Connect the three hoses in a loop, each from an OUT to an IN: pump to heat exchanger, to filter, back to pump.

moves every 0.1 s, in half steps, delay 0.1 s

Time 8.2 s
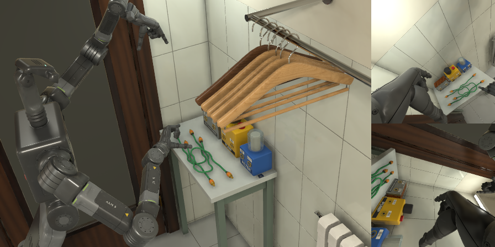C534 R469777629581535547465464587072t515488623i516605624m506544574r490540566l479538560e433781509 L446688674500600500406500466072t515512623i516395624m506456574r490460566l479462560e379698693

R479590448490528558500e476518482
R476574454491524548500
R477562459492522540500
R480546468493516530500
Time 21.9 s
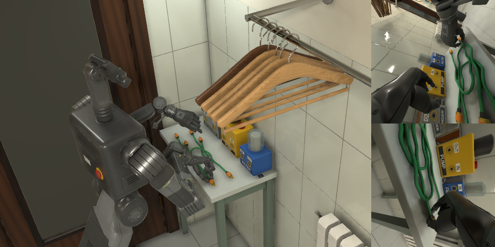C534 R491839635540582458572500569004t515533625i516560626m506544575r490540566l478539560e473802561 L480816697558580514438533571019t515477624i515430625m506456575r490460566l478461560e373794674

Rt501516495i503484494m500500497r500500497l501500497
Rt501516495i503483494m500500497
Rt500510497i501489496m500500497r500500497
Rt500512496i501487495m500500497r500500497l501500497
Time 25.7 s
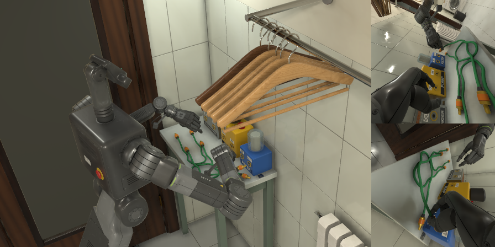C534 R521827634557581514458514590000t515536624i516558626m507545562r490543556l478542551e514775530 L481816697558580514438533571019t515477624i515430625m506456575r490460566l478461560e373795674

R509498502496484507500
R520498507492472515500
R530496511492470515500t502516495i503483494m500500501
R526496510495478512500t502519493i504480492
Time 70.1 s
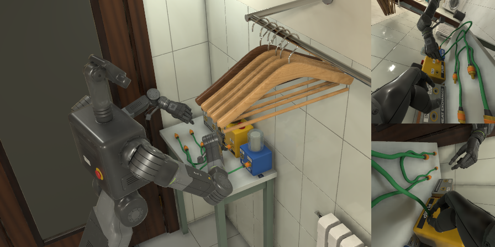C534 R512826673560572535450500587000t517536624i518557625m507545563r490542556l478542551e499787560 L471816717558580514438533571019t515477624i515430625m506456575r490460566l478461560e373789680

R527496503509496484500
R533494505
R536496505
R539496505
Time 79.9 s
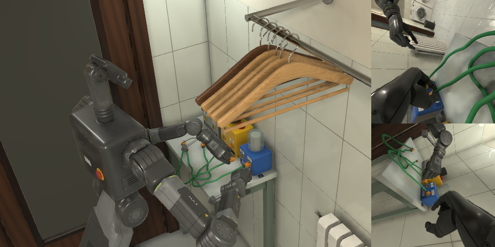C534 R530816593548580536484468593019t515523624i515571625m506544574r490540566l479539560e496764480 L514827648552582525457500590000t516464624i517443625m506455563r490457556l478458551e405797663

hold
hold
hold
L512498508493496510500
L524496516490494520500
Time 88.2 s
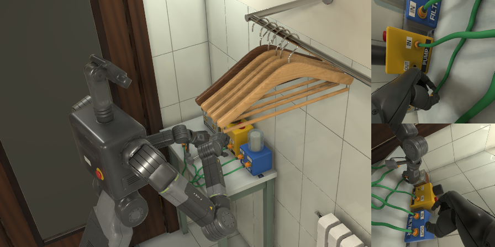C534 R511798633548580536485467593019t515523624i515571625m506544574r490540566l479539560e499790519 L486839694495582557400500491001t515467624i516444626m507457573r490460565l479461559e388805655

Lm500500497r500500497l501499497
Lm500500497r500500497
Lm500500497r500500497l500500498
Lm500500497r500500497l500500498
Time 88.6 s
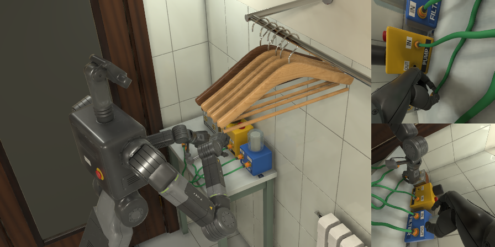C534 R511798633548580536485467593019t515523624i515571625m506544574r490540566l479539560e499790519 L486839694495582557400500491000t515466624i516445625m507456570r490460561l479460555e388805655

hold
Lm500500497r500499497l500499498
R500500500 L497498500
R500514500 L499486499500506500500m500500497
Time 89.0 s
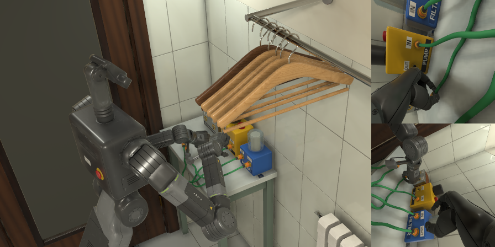C534 R511798633548580536485467593019t515523624i515571625m506544574r490540566l479539560e499790519 L486839694495582557400500491001t515466624i516445625m507456566r490460558l479460552e388805655

R499530499 L499470499500514500500t501487496i502514495m500499498r499499499l500499499
R497550500 L501450499500526500500t501492498i502509497m500499498
R497562500 L503442494500538500500t500494499i501508498r500498499
R497562500 L505456494500546500500t500492498i501509497
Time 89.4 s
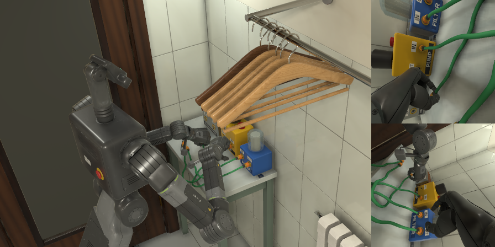C534 R511805633548580536485467593019t515523624i515571625m506544574r490540566l479539560e497791518 L487833693501582557400500502002t515467624i516445626m507455563r490459557l478459551e386803659

R499552499 L507474493500550500500
R499536499 L510490492500550500500t501489497i502511496
R500522500 L510492492499552499500t501488496i502513495
R497510500 L510494492497552500500t501486496i503514495r499499500
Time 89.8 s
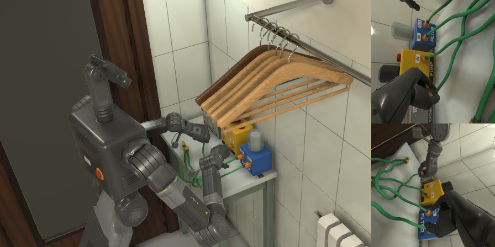C534 R511815633548580536485467593019t515523624i515571625m506544574r490540566l479539560e493794516 L489829692520582554406500535002t515467624i516445626m507455563r490458556l478459551e381797670

L510494492497552500500t501485495i503516494
L511494494500552500500t501483494i503517493
L510494495500552500500
R501498499 L510494495500550500500
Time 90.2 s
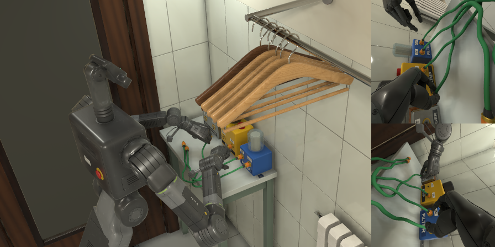C534 R511816633548580536485467593019t515523624i515571625m506544574r490540566l479539560e492795516 L492828690537582544424499565001t516466624i517445626m507455563r490457556l478459551e380788681

L511494494499550499500
L510494492499546499500t501486496i503515495r500500499
L508494494499538499500t501488496i502513495
L505494494500528500500t500492498i501509497
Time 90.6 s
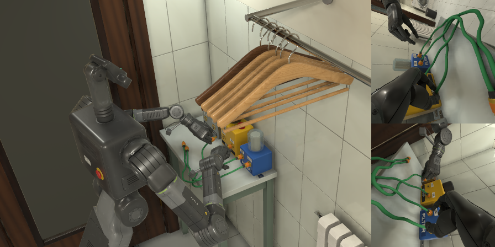C534 R511816633548580536485467593019t515523624i515571625m506544574r490540566l479539560e492795516 L494827689549582530448500585001t516466624i517445626m507455563r490457556l478459551e384782687

L504496496500518500500r500500501
Lm500500501
Ll500500501
hold
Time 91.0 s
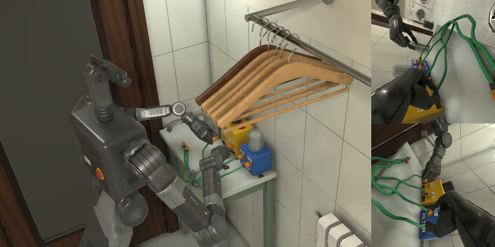C534 R511816633548580536485467593019t515523624i515571625m506544574r490540566l479539560e492795516 L495827688552582525457500590002t516467624i516444626m507455564r490457557l478459552e387781687

Lt500490497i502511496
Lt500488497i502513496r500500499
Lt500487496i502514495m500500499l501500499
Lt500485495i502516494
Lt500483495i503518493
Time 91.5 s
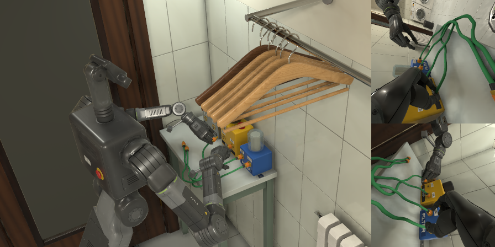C534 R511816633548580536485467593019t515523624i515571625m506544574r490540566l479539560e492794516 L495827688552582525457500590002t516466625i516445626m507455563r490457556l478459551e387781687

Lt501483494
hold
Lt501483494i504519492l500499500
L498496496
R500496497
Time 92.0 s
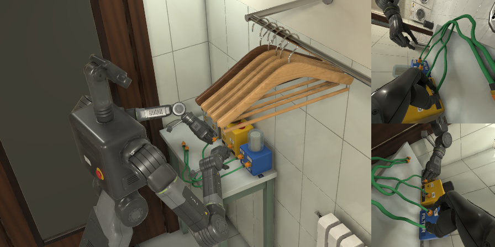C534 R511816633548580536485467593019t515523624i515571625m506544574r490540566l479539560e492794516 L495827688552582525457500590001t517466624i518445626m507455563r490457556l478459551e387781687

hold
Li493516493
R499498499
hold
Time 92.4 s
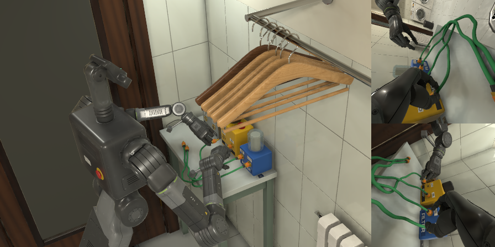C534 R511816633548580536485467593019t515523624i515571625m506544574r490540566l479539560e492794516 L495827688552582525457500590000t517465624i525447626m507455563r490457556l478458551e387781687

hold
L513496504499498501500
L526496510499496501500
L532494510
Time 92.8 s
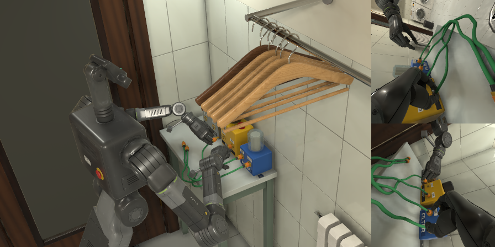C534 R511816633548580536485467593019t515523624i515571625m506544574r490540566l479539560e492794516 L496827688552582525457500590000t514465624i520445627m507455563r490457556l478458551e387781687

L526494510501496501500t502486496i500517494
L519494506t502484495i500518493
L513496506i500519492
L509496505t501483494i499520492
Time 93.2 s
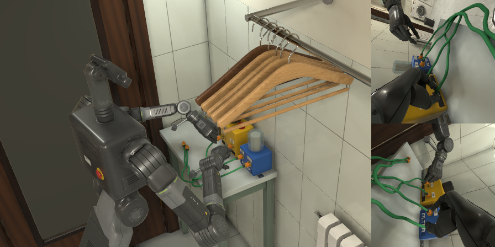C534 R511816633548580536485467593019t515523624i515571625m506544574r490540566l479539560e492794516 L501826690550583526454500589000t515465624i520445627m507455563r490457556l478458551e393781686

L509494505
hold
Li491515493
Li490514494
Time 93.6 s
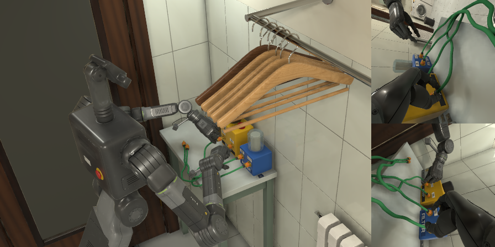C534 R511816633548580536485467593019t515523624i515571625m506544574r490540566l479539560e492794516 L502826690550582526454500589000t518466625i529448626m507455563r490457556l478458551e395780686

Li492515493
Li498518492
Li503519492
hold
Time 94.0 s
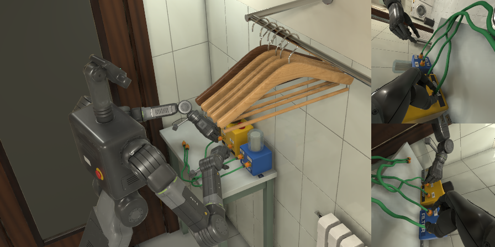C534 R511816633548580536485467593019t515523624i515571625m506544574r490540566l479539560e492794516 L502826690550583526454500589000t512465624i517445626m507455563r490457556l478458551e394780686

hold
L500498503504506493500t503483495i499520492
L503498505508510485500t504482494
L505500510509514478500t503482494i499520491
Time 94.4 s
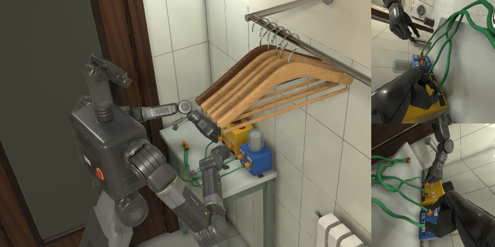C534 R511816633548580536485467593019t515523624i515571625m506544574r490540566l479539560e492794516 L502826690551582526455500589000t514465624i521445627m507455563r490457556l478458551e394781686

L506498511510514474500
L509496511513514471500
L513496512513512471500
L516494515509508478500
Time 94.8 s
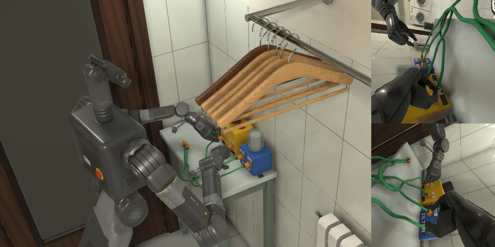C534 R511816633548580536485467593019t515523624i515571625m506544574r490540566l479539560e492794516 L503827691565572525464500593000t513465624i516445626m507455563r490457556l478458551e391784684

L521492516
L522492517
L524492519
L525492523
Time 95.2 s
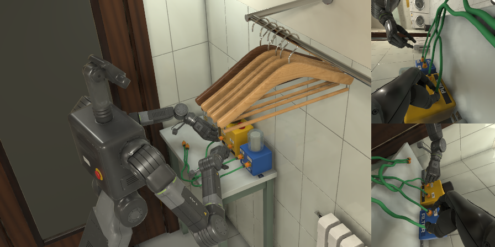C534 R510815632548580536485467593019t515523624i515571625m506544574r490540566l479539560e492794516 L504826692572565524468500595000t519464624i516443627m507455563r490457556l478458551e391785683

L525494523
hold
L521494522
Lt498485495i504521492
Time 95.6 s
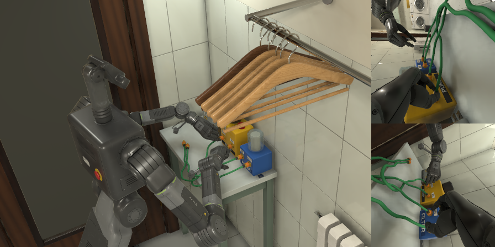C534 R510815632548580536485467593019t515523624i515571625m506544574r490540566l479539560e492794516 L505826692572566523469501595000t519463624i516443627m507455563r490457556l478458551e393785683

Lt497489497i503517495m500500501l500501501
Lt496493498i501514496m500500502r500501502l501501502
L514498515m500501503r500501503
L505500507m500501503r500501503l501501503
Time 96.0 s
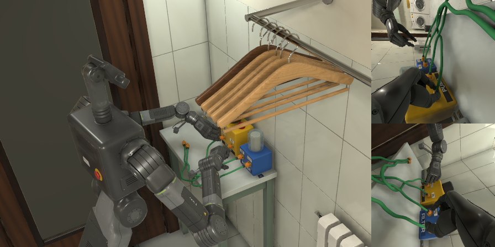C534 R510815632548580536485467593019t515523624i515571625m506544574r490540566l479539560e492794516 L505825693572566523469501595000t521463624i517442627m507455564r490457557l478459552e394784683

L497502500
L491502495m500500502r500501502
L490502493t498491497i503516495
L491502495
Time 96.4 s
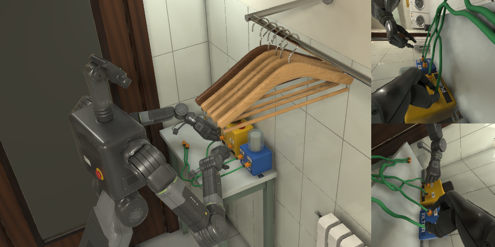C534 R511816633548580536485467593019t515523624i515571625m506544574r490540566l479539560e492794516 L504826692572565525467500595000t517464624i516443627m507456567r490458560l479460554e391785683

Lt499488496i503517494m500500499r500499499l500500499
Lt500486496i503518494r500499498
Lt500485495i503519493m500500498l500499498
R496498502 Lr500500498
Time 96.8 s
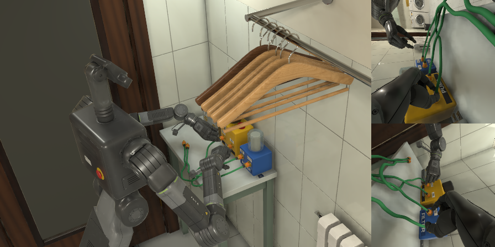C534 R511816633548580536485467593019t515523624i515571625m506544574r490540566l479539560e492794516 L504826692573564525467500594000t516465625i516444627m507456567r490458560l478460554e390786682

R491498513 L496500499t500491497i502512496m500500501r500500501l501500501
R483498528 Lt499503499i500497499m499500505l501501504
R480498541 L496498499t499511500i499487499m499500506r500502507l500501504
R477498544 L493494499t499512500i499486498m500500506l500500503
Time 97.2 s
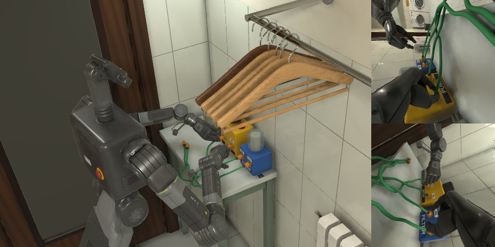C534 R510816635548580536485467593019t515523624i515571625m506544574r490540566l479539560e492796518 L504826692572564525467500594001t516465625i516443627m507456568r490458560l479460554e390786682

R481498536 L490482496t499510500i499487499m500500502l500500502
R487498523 L485470492i499495500m500500502r500500502l500500502
R493498510 L472452486499494501500t500501500
L461444484497486503500i500501500
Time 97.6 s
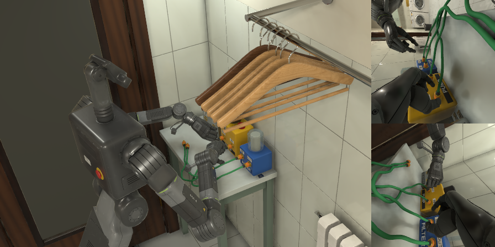C534 R506816643548580536485468593019t515523624i515571625m506544574r490540566l479539560e490798526 L502824692572564525467500594020t515477624i515429625m506456573r490460565l478460558e388785683

L448456489495466506500m500500501l500501501
L444478493490448508500
L446494494488436508500l501501501
L450498496486434506500e451532467
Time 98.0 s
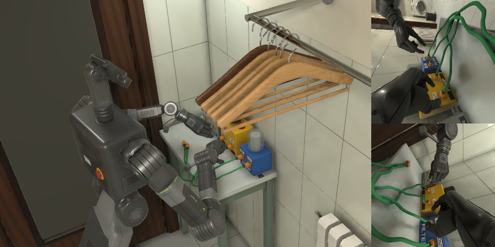C534 R506816643548580536485467593019t515523624i515571625m506544574r490540566l479539560e489798527 L493816690563568537449501586019t515477624i515429625m506457574r490460566l478461559e376782686

L452500500486434506500e467552447
L452500503486434509500
L451500504486432509500
L452500505488432511500
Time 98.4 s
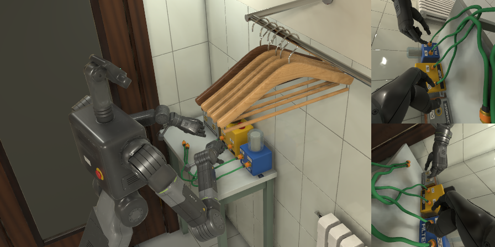C534 R506816643548580536485467593019t515523624i515571625m506544574r490540566l479539560e489799527 L482817690540575553417505556019t515477624i515429625m506457574r490460566l479461560e368790678

L453508504489436509500
L458514505490444508500
L461528505490454508500
L466536505493466507500
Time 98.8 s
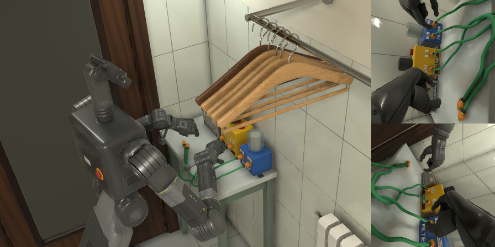C534 R506816643548580536485467593019t515523624i515571625m506544574r490540566l479539560e489799527 L472818692513581558402503517019t515477624i515429625m506457574r490460566l479461560e368799666

L475536501496478504500
L484526499499486504500
L493514499
hold
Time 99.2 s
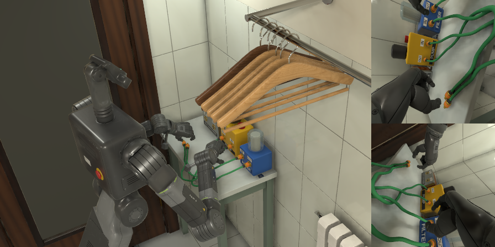C534 R506816643548580536485467593019t515523624i515571625m506544574r490540566l479539560e489799527 L466824692500583556400500499019t515477624i515429625m506457574r490460566l479461560e368803660

L500500500500500500500
hold
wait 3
L501498501
hold
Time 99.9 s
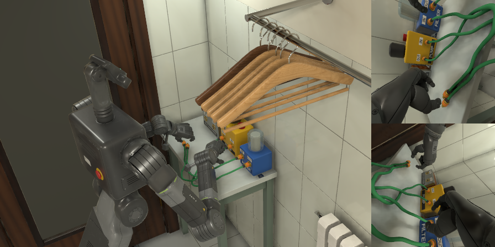C534 R506816643548580536485467593019t515523624i515571625m506544574r490540566l479539560e489799527 L466825692499583556400500498019t515477624i515429625m506457574r490460566l479461560e368803659

hold
hold
L501516501501502499500t500497500i500502500
L502534504503504500500t500495500i500504500
L502550504503504500500t500495500i500504500
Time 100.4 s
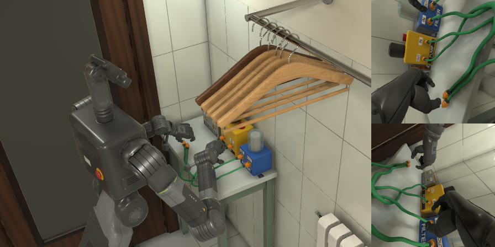C534 R506816643548580536485467593019t515523624i515571625m506544574r490540566l479539560e489799527 L466827693499583556400500499018t515476624i515430625m506457574r490460566l479461560e368803659

L504552504503504500500i500505500
L504544501t500496499i500504499l500500499
L503532500t500499500i500501500l500500499
L507520498t500496499i500504499
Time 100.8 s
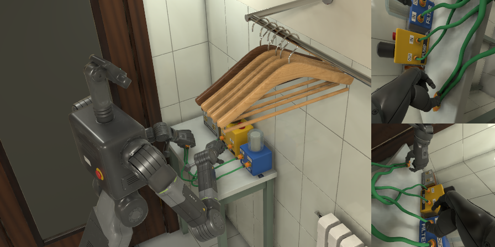C534 R506816643548580536485467593019t515523624i515571625m506544574r490540566l479539560e489799527 L467836694500582557400500501010t515471624i515435625m506457574r490460566l479461559e367803658

L511514499t501491498i501509498m500500497r500500497l500499498
L510508501t501499500i500501500m499500500r499500500l500500501
Lt502503501i499497501m500500501r500500501l500500501
L501504499
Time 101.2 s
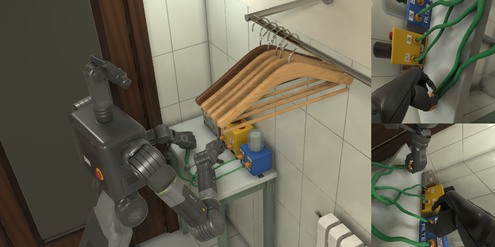C534 R506816643548580536485467593019t515523624i515571625m506544574r490540566l479539560e489799527 L469838694501582558400500501004t513467623i516439624m506457573r490460565l479461559e368804657

Lt503505502
Lt504505501
Lt505505501
Lt505506501i500499500
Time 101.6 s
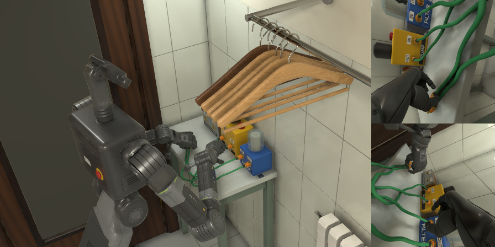C534 R506816643548580536485467593019t515523624i515571625m506544574r490540566l479539560e489799527 L469838693501582558400500501009t512470624i515436625m506457574r490460566l479461560e368804657

L497504500t506512501i500493500
L494504500t506515501i500491500
Lt506515500
R500498500 L492504500t506512500
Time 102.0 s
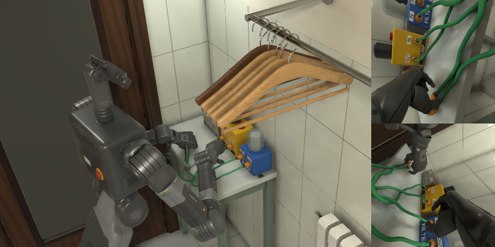C534 R506816643548580536485467593019t515523624i515571625m506544574r490540566l479539560e489799527 L469838694501582558400500501020t514478624i515429625m506456575r490460566l479461560e368804657

L492502500t506509500i500499500
L492502500t506506501
Lt506504501
Lt506502501
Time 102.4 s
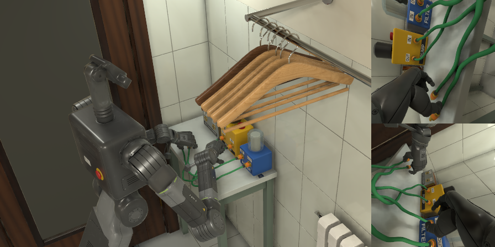C534 R506816643548580536485467593019t515523624i515571625m506544574r490540566l479539560e489799527 L468838694501582558400500501028t515485624i515427625m506456575r490460566l479461560e367804657

L496498499t505501501
L496494499t505500501
L497494500t505499501
L500496500t504498500
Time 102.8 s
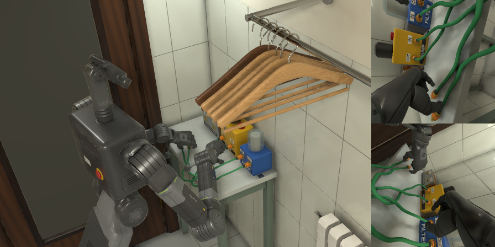C534 R506816643548580536485467593019t515523624i515571625m506544574r490540566l479539560e489799527 L467837694500582558400500501027t517484625i515427625m506456575r490460566l479461560e367804657

Lt503498500
Lt502498500
Lt501498500
hold
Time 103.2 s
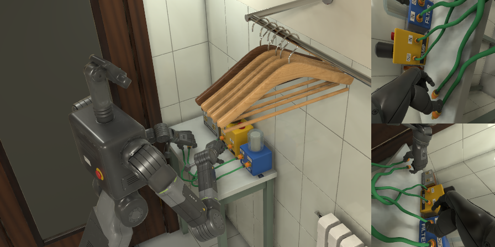C534 R506816643548580536485467593019t515523624i515571625m506544574r490540566l479539560e489799527 L467837694500582558400500501025t517481625i515427625m506456575r490460566l479461560e367804657

Lt501498499
Lt500498499
hold
L500498500500502500500t499496500i500505500
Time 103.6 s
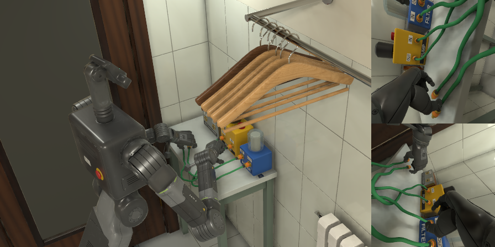C534 R506816643548580536485467593019t515523624i515571625m506544574r490540566l479539560e489799527 L467837694500582557400500501023t516479624i515427625m506456575r490460566l479461560e367804657

L503498500500504500500t499496500
L504498501500506500500i500505500
L506502503t500496500i500505500
L503508503500504500500i500505500
